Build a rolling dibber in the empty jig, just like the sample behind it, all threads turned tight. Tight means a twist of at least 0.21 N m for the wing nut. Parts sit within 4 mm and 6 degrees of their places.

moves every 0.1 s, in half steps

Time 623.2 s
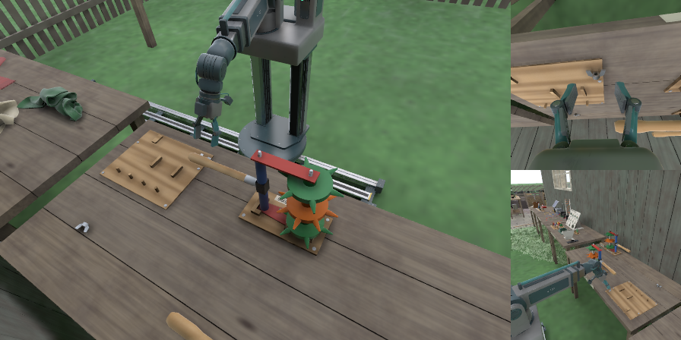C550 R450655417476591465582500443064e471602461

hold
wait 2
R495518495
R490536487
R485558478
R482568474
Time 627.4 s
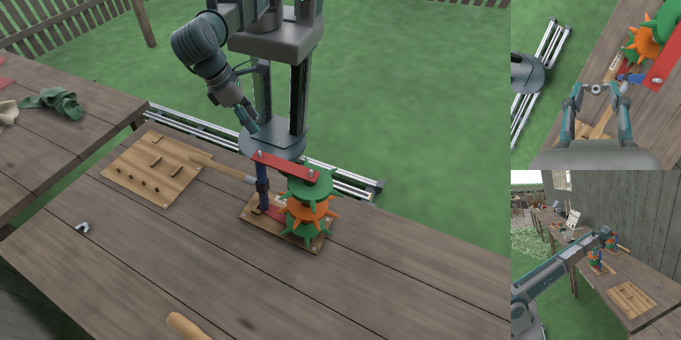C550 R495610382546589497497498400042e473565409

R595428398495556444500
R591436395491558445500
R586450392487558445500
R582464388483556446500
R575484385479556446500
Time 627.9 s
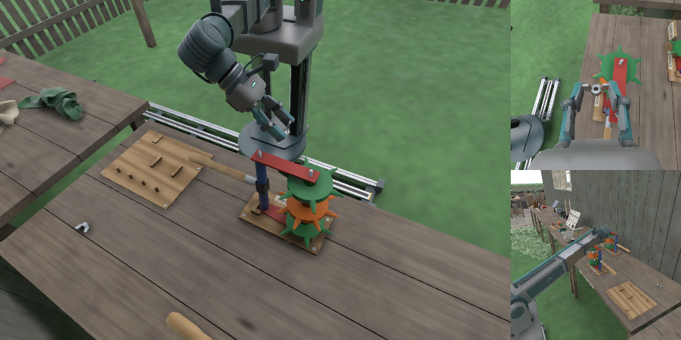C550 R510600364567570474464499407042e476565403

R567500386477554451500
R555518398476550457500
R541530416479542466500
R526538442483530476500
R514540466
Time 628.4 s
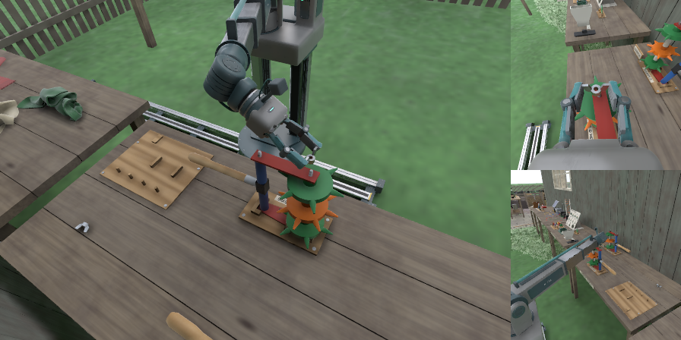C550 R521603345570544444437501422042e484579402

R506530483
hold
hold
hold
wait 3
R498502500
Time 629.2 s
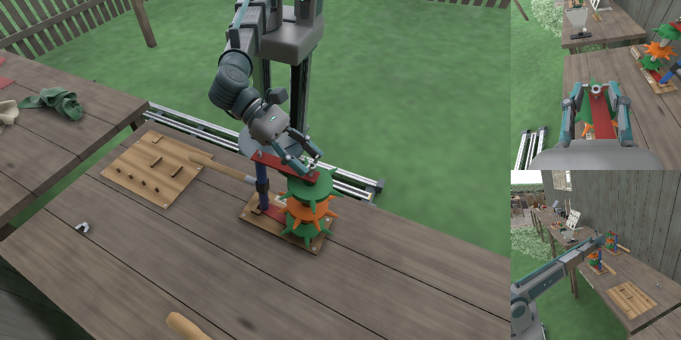C550 R522606344569542442435500424042e485584402

R498506500
R498510500
R500514500
R500518500
R500520500
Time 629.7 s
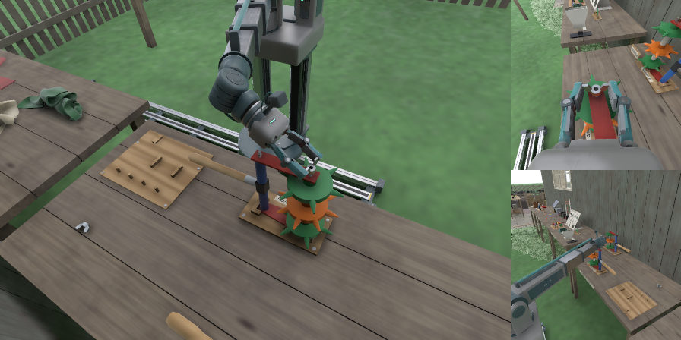C550 R522609344569542442435500424042e485586402

hold
hold
R500504502
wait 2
R500502500500500500513
hold
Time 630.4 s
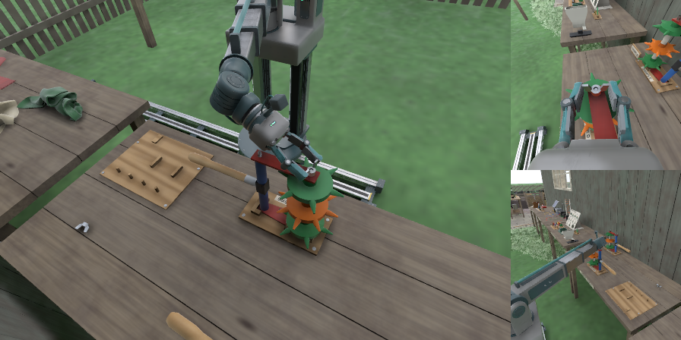C550 R522610344569542441435500424042e485587402

hold
hold
hold
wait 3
R500498500507488507500
R500494498512476517500
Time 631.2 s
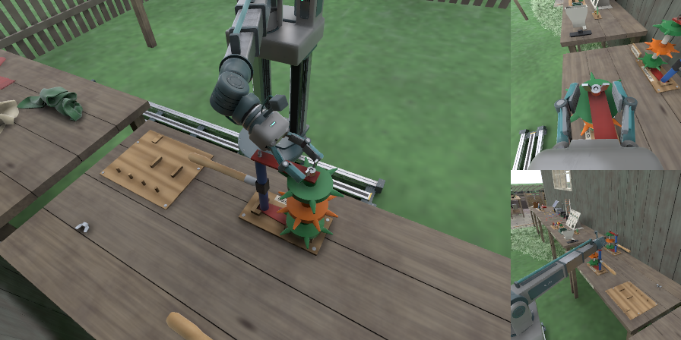C550 R522610344570543442436500423055e485587402

R499490494520458532500
R499490494524442543500
R499488494525432551500
R499488494524428557500
R501490494518426560500
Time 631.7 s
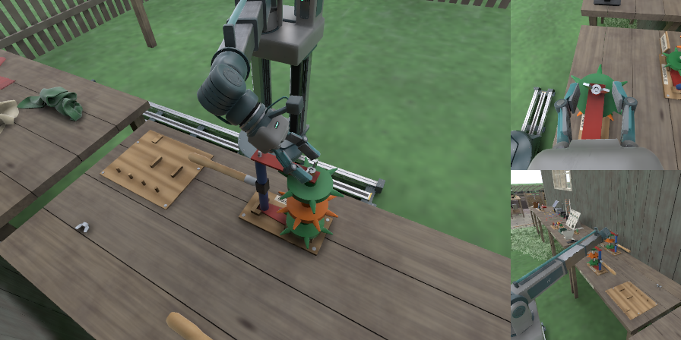C550 R522608343569567475467499406055e485573382

R503492496513426563500
R503494496507426564500
R506496497500426563500
R506498497494426563500
R506500499488424562500
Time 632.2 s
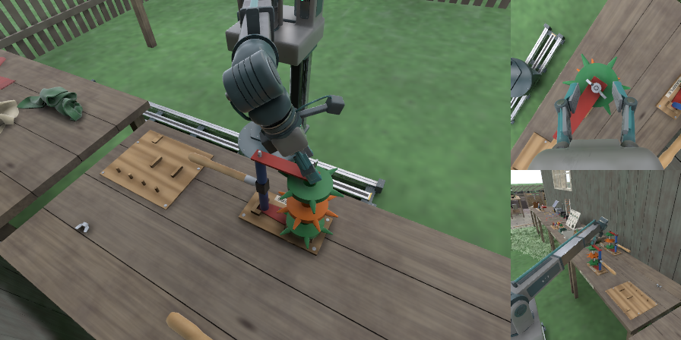C550 R523608342544590504511499401055e500560364

R506502499480424561500
R504504501475424556500
R504504501476416544500
R502504502480402529500
R502502500486384516500
